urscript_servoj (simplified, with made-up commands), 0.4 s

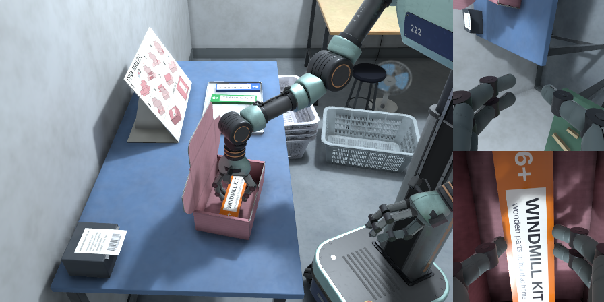R joints 34 -9 47 -3 -77 42, 595 -131 41, 6 8 -99, 80 -60 0, 47, tips 0 -31 145, 12 33 147, -12 33 146. L joints -36 22 133 23 -45 -7, 397 224 185, 72 -26 -64, -61 22 -77, 28, tips 0 23 146, 12 -22 147, -12 -22 147. Torso joints 828. Base. Camera 897 583 877, -28 -71 -65, -92 39 -2
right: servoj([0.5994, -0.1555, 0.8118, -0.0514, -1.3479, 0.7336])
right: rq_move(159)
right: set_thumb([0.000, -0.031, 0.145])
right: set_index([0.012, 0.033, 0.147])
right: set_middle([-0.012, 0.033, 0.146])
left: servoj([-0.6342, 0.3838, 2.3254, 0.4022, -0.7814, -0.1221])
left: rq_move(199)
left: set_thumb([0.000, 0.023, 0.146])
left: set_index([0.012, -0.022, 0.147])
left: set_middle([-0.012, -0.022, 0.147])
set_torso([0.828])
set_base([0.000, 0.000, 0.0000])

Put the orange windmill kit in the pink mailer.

right: servoj([0.6225, -0.1501, 0.7106, -0.0451, -1.2642, 0.7361])
right: rq_move(188)
right: set_thumb([0.000, -0.001, 0.133])
right: set_index([0.012, 0.005, 0.138])
right: set_middle([-0.012, 0.009, 0.139])
left: set_thumb([0.000, 0.024, 0.146])
left: set_index([0.012, -0.022, 0.146])
set_base([0.000, 0.000, 0.0003])
